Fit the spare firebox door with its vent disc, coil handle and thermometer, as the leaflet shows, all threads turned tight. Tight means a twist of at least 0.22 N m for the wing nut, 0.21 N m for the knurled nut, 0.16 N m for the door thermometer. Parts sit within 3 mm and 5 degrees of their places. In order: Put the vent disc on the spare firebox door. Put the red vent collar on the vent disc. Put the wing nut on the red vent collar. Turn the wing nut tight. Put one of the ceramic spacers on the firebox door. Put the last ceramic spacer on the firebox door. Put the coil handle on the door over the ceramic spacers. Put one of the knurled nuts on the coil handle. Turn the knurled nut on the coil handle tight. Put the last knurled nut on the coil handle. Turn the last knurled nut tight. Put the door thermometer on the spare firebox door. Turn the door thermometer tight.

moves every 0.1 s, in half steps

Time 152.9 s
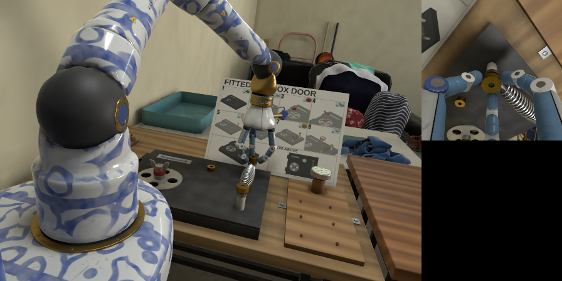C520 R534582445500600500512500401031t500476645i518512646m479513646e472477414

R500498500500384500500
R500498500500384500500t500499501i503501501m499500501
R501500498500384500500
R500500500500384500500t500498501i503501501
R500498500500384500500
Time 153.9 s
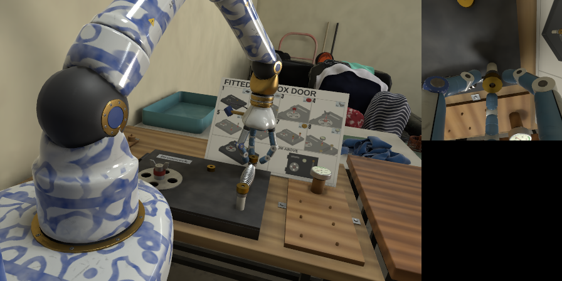C520 R534582445500600500584500554035t500475646i522513647m478513646e486469402

R500498500500384500500
R500500500498384499500
R501500498498384499500
R501502498499384502500t500499501
R500500500499382502500e522500485
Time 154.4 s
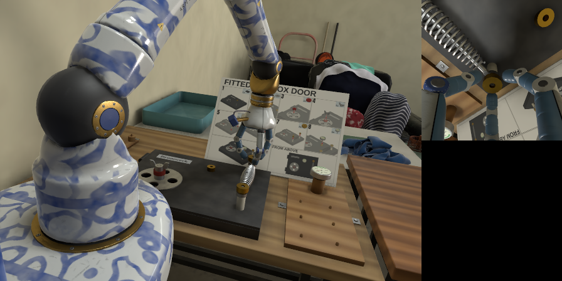C520 R534582445500600500483500599036t500475646i522513647m478513646e493468396

R500500500500384500500
R500498500500384500500
R498498499498384499500
R498500499498384499500
R500500500500386500500
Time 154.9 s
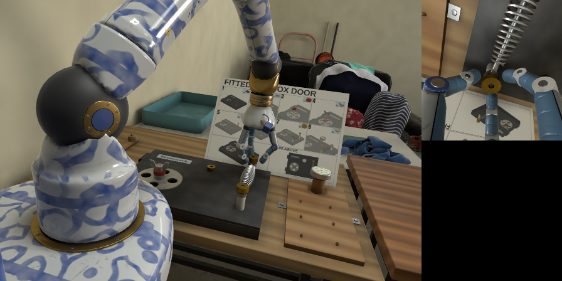C520 R533582445500600500406500533036t500474647i522513647m478513646e499468391

R500500500500384500500
R500500500500384500500
R500500500500384500500
R500500500500388500500
R500500500500408500500
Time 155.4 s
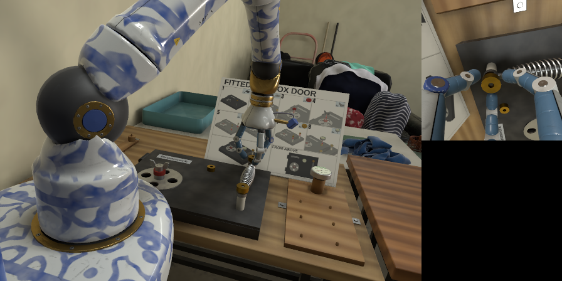C520 R533582445500600500424500436036t500474647i522513646m478513646e507470386

R500500500500432500500
R501500498500464500500
hold
hold
R500500500500500500500
hold
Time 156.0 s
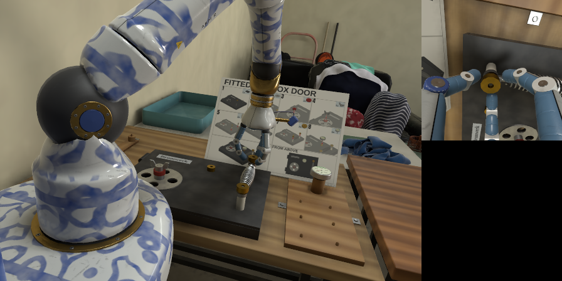C520 R534582445500600500441500420036t500474647i522513646m478513646e509471384

Rt500503500i498499500m502499500
R499498502t500506500i496498500m504497500
hold
Rt500506500i496498500m504497500
Rt500501499i496497500m504498500
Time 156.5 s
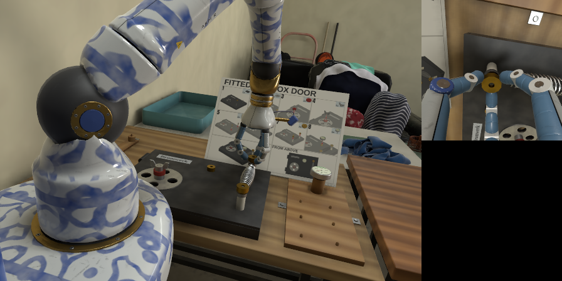C520 R534582446500600500441500420026t500479647i518511647m482510647e509471384

Rt500500499i496497500m504498500
Rt500503499i499499500m501499500
Rt500514495i488493493m513493493
Rt500523489i476487484m524486484
Rt500529484i469483476m531482476
Rt500527484i470483477m530483477
Ri470483478
R498500499t500526485m530483478
hold
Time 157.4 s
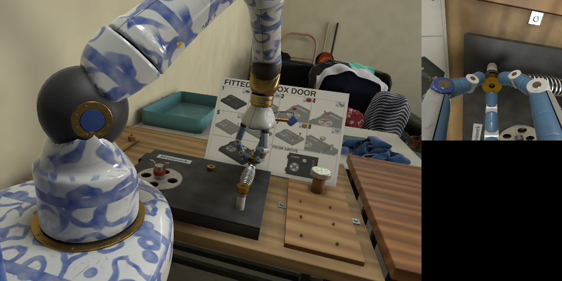C520 R534582446500600500441500420021t500481646i516509646m484509646e509471384

R498500499500504500500
R498500499500524500500
R498500499500548500500
R498500499500576500500
R498498499500600500500
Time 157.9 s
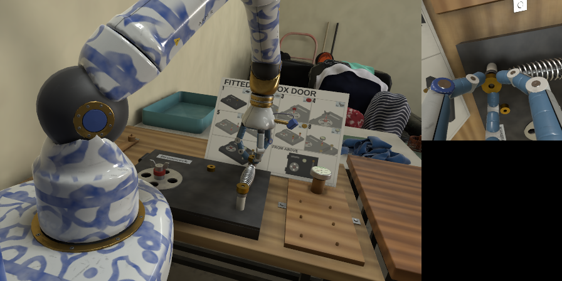C520 R534582446500600500413500451021t500482646i517506645m486511646e507470386

R498498499500612500500i469488479m528479478
R500498500500614500500
R500498500500612500500i468489479m527478478
R500498500500612500500
R500498500500612500500
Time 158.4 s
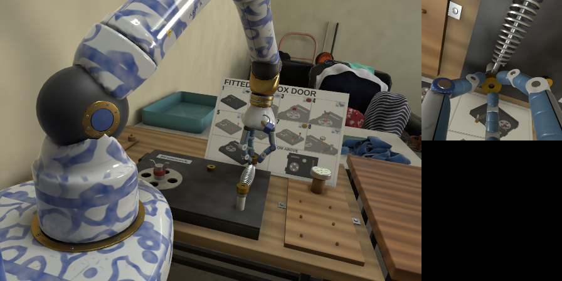C520 R534582445500600500413500550021t500482646i516507645m485511646e500468391

R500498500502614501500
R500498500500612500500t500525486i468489479m527478478
R500498500500612500500
R500498500500612500500
R501498498500612500500i468489478m528477477
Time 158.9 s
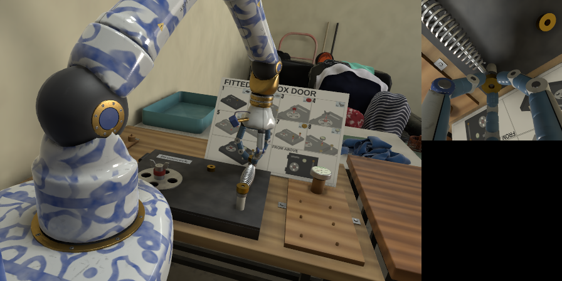C520 R533582446500600500488500599021t500482646i516507645m484511646e493468396

R501498498500614500500
R501498498500614500500
R501498498500612500500e470504525
R501498498500612500500
R501498498501614498500i468489478m528477477
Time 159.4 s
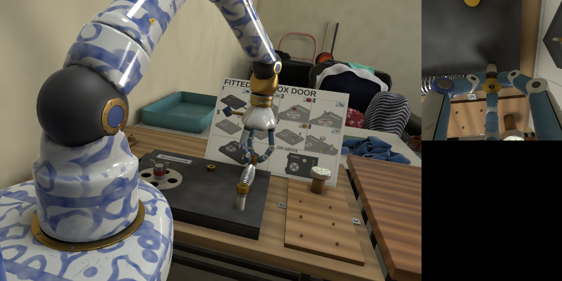C520 R533582446500600500585500553021t500482646i515508645m484510646e486469402

R502498497501614498500
R501498496500612500500
R501498496500610500500
R501498496500612500500
R501498496500614500500
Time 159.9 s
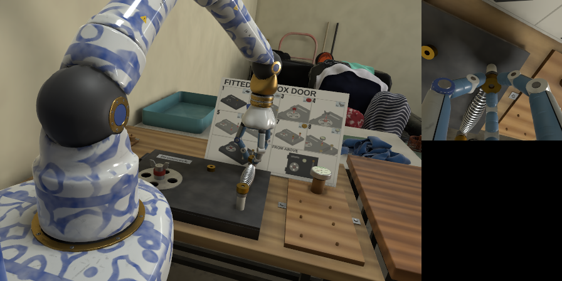C520 R534582446500600500589500454021t500482646i515508645m483510646e480471408

R499500494500612500500
R498498496500612500500i468490478
R498498496500612500500
R498500496500612500500
R498500496500612500500
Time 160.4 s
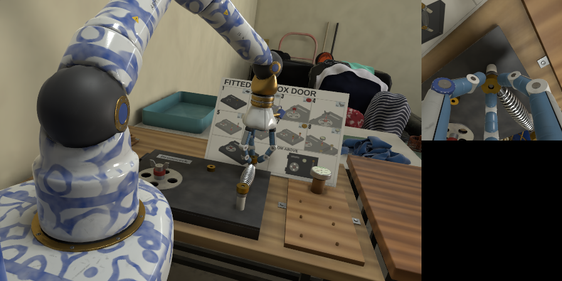C520 R534582446500600500507500400021t500482646i514509645m482509646e473476414

R497498498500610500500e471524523
R497498498500590500500
R496498499500564500500i471488479m531479476
R496498499499534502500
R496498499499512502500
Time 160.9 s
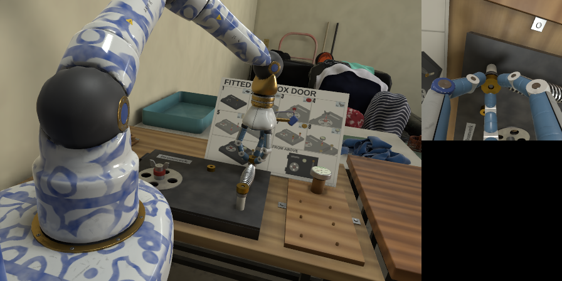C520 R534582445500600500448500414021t500482646i513510645m481508646e469480418

R496498499500502500500
hold
hold
R494498501500496500500t500519490i478490486m525484483
R494496501500494500500t500507497i492497496m509494496
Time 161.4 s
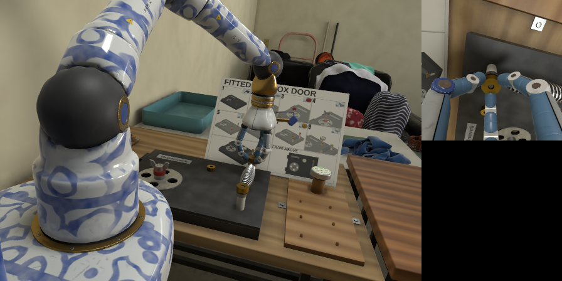C520 R534582445500600501448501414021t500482646i514510645m481509646e468480417

Rt500499500i500501500m499500500
R496498499499492502500t500499500i501501500m499500500
R497500500499476502500t500499500m499500500
R497502500500454500500t500499499i500501499m498501500
R498502499500424500500t500496499i503502499m496503500
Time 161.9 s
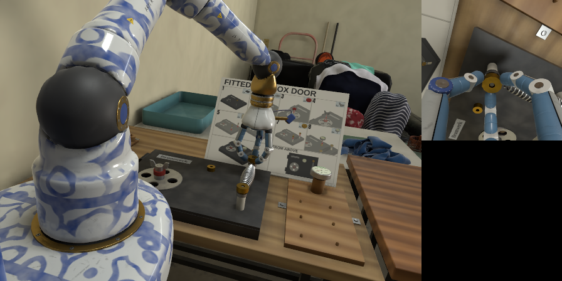C520 R534582446500600500471500404028t500478646i517513646m479510647e469479417

R500500497498398499500i505501500m498503500
R500498500498386499500i506501501
R498498499500386500500t500498501i504500501
R500498500500386500500m500501500
R501500498500386500500
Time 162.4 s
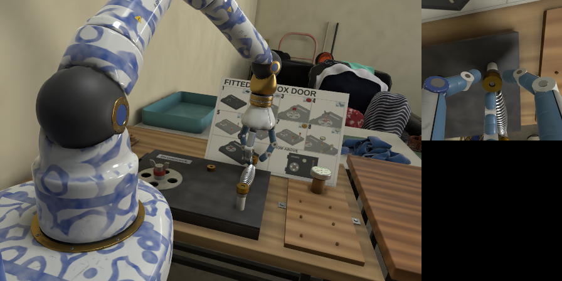C520 R533582445500600500558500419035t500474647i522513646m477510646e476473411

R501500498500384500500
R500500500500386500500
R500500500500386500500m499502501e522490482
R500500500500384500500m499501500
R500498500500384500500
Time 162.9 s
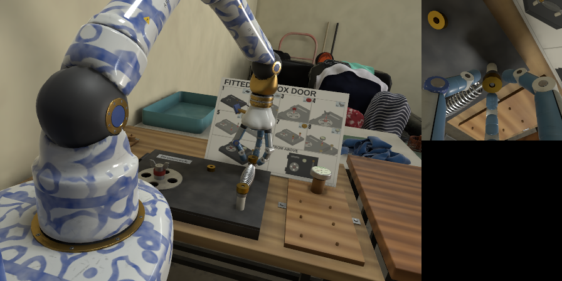C520 R534582445500600500598500521036t500474647i522513646m478513647e482470405

R500498500498386499500
R500500500498386499500
R500500500499386502500
R500498500499386502500
R501498498500386500500
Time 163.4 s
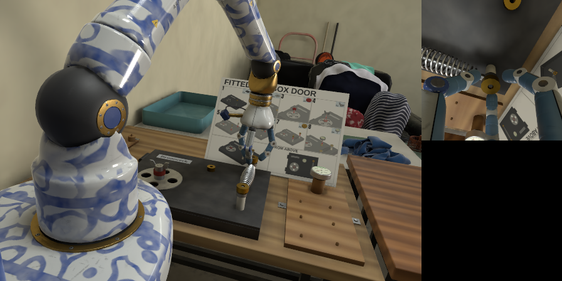C520 R533582446500600500530500595036t500474647i522513646m477513646e489468399

R507502498500386500500
R503502500500390500500
R500502500498408499500
R498500499500432500500
R500500500500464500500
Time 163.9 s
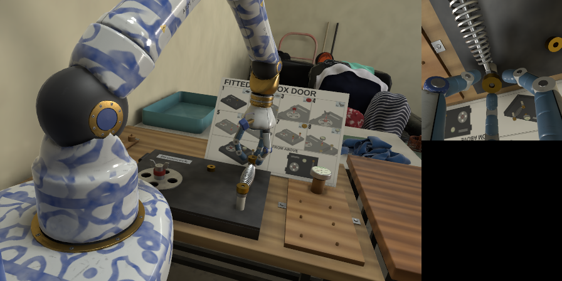C520 R534582445500600500452500588036t500474647i522513646m477513646e495468395

R500500500500488500500
hold
hold
Rt500503500i498499500m502499500
Rt500505500i496498500m504497500
R500500500500502500500t500505500
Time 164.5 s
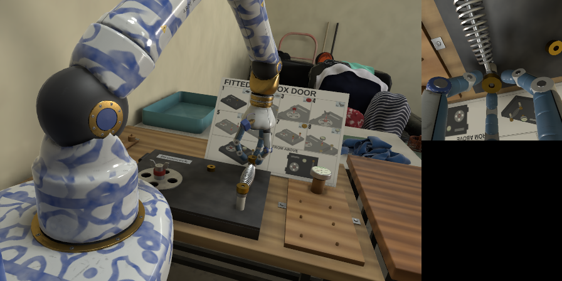C520 R534582446500600500450500587030t500478647i520512646m479512646e496468394

R500502500t500505500i496498500m504497500
Rt500505500i496498500m504498500
R498500499500502500500t500501500i496498500m500501500
R498500499500518500500t500505498i495497498m506497498
R500500500500536500500t500515492i483490490m519489489
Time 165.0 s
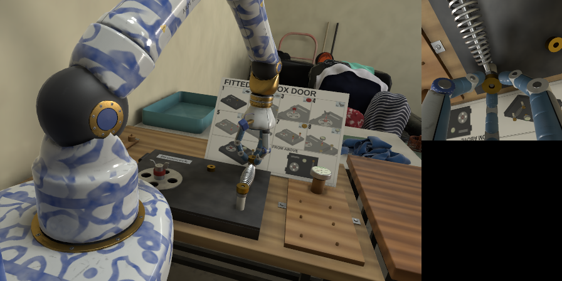C520 R533582445500600500459500591024t500481647i517510647m482511647e495468395

R500500500500558500500t500520489i478487485m525485484
R500500500500574500500t500519490i478488486m523485485
R498498499502584501500t500519490i476487485m523485485
R500498500502586501500t500522488i474486482m526484482
R500498500500580500500t500524486i471484479m529483479
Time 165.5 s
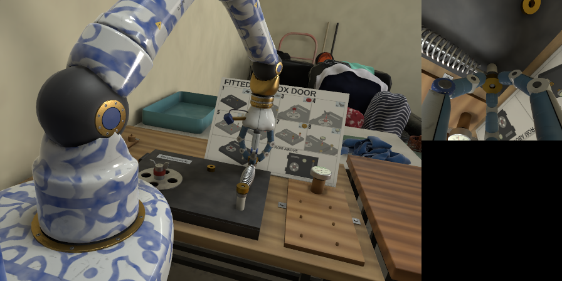C520 R534583445499600500527500596021t500482646i517509646m484510646e491468398

R500498500500576500500t500525486i470484478m530482479
R500498500500568500500t500520490i475487484m523485485
R500498500500560500500t500518491i477490486m520486487
R499498502500552500500t500520489i472489483m521484485
R499498502501546498500t500523488i469487480m524482483
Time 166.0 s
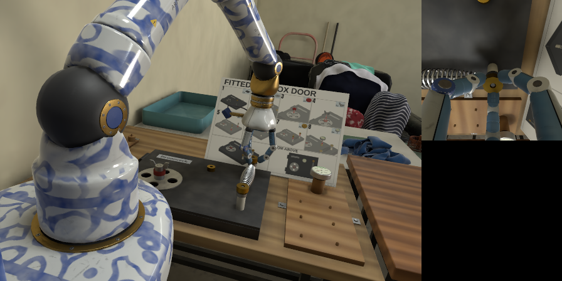C520 R534583445499600500574501567022t500482646i518507646m486512645e488469401

R499498502501540498500t500525486i466486477m526479480
R499498502500536500500i466488477
R501498498500532500500t500522488i469492481m523478481
R501498498500530500500t500517492i475497487m517479487
R501498498500526500500t500519490i471497484m519476484
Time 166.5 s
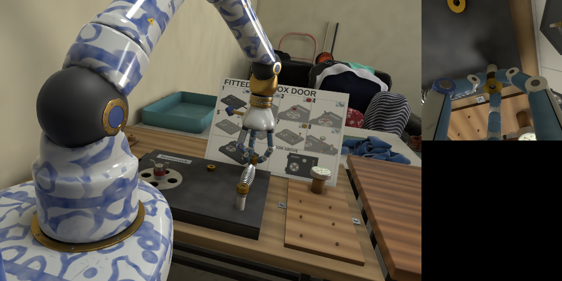C520 R533583446500600500591500542021t500483646i518504645m486514646e485469403

R501498498500524500500t500521488i468496481m521473481
R501498498500522500500t501524486i465495478m523471478
R501498498500516500500i465496478
R501498498500510500500t501524486m523470477
Rt501524486i465497478m522470477
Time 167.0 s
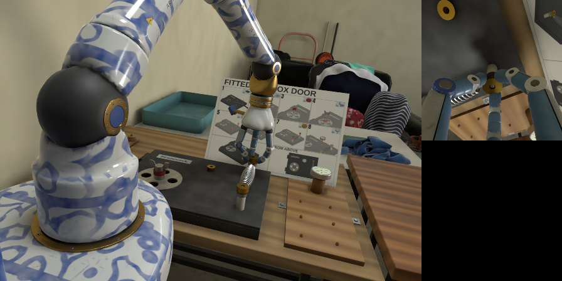C520 R533583446500600500596500530020t500483646i517503645m486514646e484470404

R502498497t501524486i465498478m522469477
hold
Rt501524486i464500479m521468477
hold
R502498497500504500500
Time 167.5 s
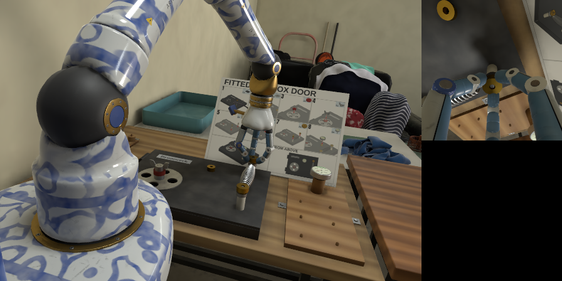C520 R533583446500600500596500529020t500483646i517504645m484512646e484470404

Rt501524486i464501478m523469476
R502498497500506500500t501523486
Rt501523486i464501478
R502498497500506500500
R504498495500506500500
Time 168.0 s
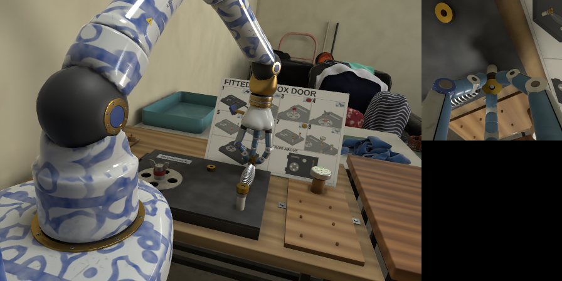C520 R533583446500600500597500526020t500484645i516506645m482510646e484470404

R504498495500506500500t501523486i464501478
R504498495500506500500t501523487
R504498495500506500500
R504498495500506500500
R502498494500506500500
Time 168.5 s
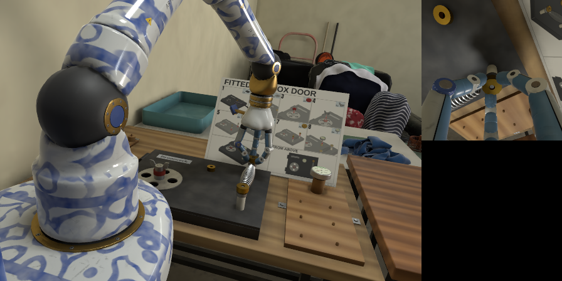C520 R533583446500600500597500522020t500484646i515507645m481509646e484470404

hold
hold
R504498495500482500500t501517491i471498484m524480482e498498499
R504496495500460500500t500506497i491498496m508492496
R504496495500452500500t500499500i501500500m500501500
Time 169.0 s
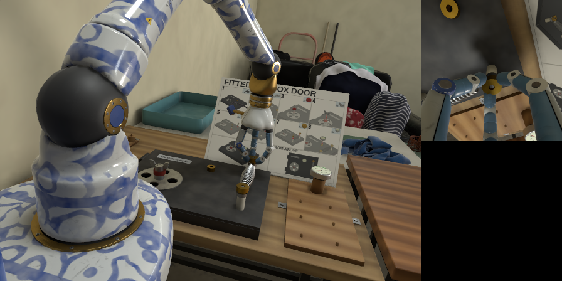C520 R533583446500600500592500539022t500482646i515508645m480508646e484470404

R504496495500454500500t500499500m500502500
R504498495500462500500t500499500i502500500m499503500
R502500497500472500500t500500499i501500499m498502500
R500500500500476500500t500496499i503501499m496503500
R500500500500478500500t500495500i504503500m498502500
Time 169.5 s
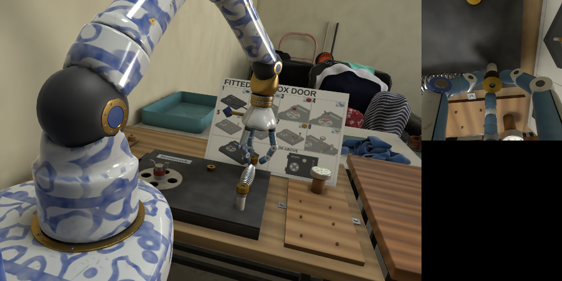C520 R534582445500600500577500564031t500478646i520510645m477511646e486469402

R500500500500486500500t500495500
Rm500501500
Rt500499500
Ri500501501
Rt500501501i498500501m503499500
R500498500500498500500t500504500i496498500m505498500
R500498500500496500500t500504500i495497500
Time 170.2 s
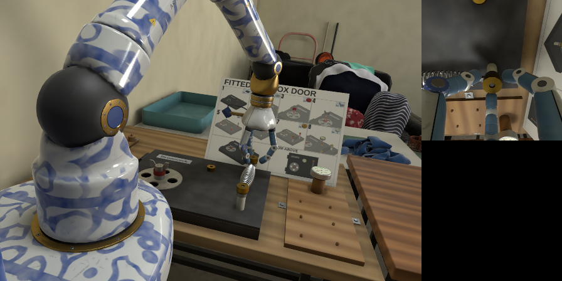C520 R534582445500600500574500568033t500475647i521512647m479512647e487469402

Rt500505500i495497500m504498500
R500500500500498500500t500504500i496498500m504498500
Rt500504500i499500500m501500500
R500502500t500501500i498499499m502499499
R500502500500504500500t500509496i486492493m514492493
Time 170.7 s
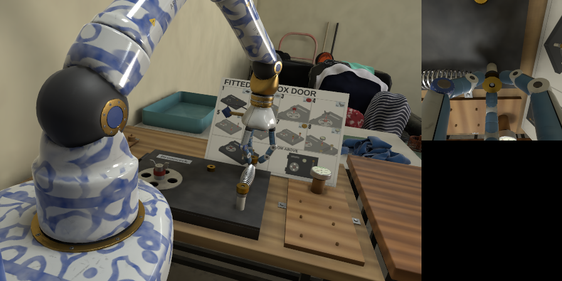C520 R534582445500600500572500569026t500480647i518510647m481511647e487469402

R500500500500510500500t500519490i474485484m526485484
R500500500500520500500t500525485i468481476m532482476
R499500502500528500500i468482476m531483477
R499498502500530500500m530483478
R499498502500530500500i467484476
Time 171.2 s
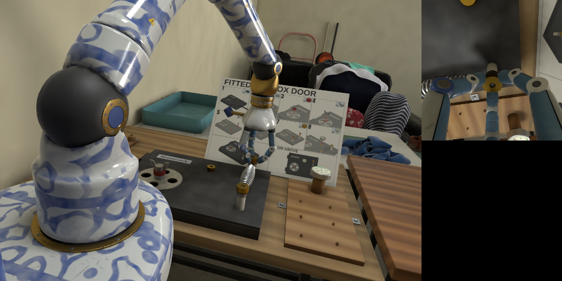C520 R534583445500600500582500557021t500482645i518508646m485510646e486469403

R499498502500528500500m527482479
R498498503500526500500
R499498504500526500500i464487476m525480479
R499498504500526500500i463489476m524479480
R499498504500522500500
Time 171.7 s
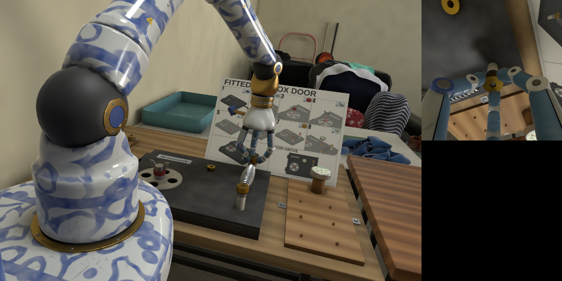C520 R534583445500600500594500534021t500482645i520505646m488512645e484470404

R499498504500522500500i462490475m523477480
R500498500500520500500t501521488i467493480m523476481
R501498498501520498500t501516492i473498486m517478486
R501498498500518500500t501518491i470498484m520476484
R501498498500516500500t501521489i467497481m522474481
